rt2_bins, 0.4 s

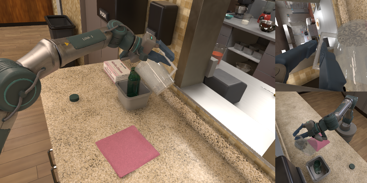R 786 174 337, 85 -35 -40, -20 49 -85, 13. Camera 304 -372 668, 44 69 -57, 87 -48 9

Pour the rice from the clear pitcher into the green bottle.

0 141 166 145 87 111 141 255
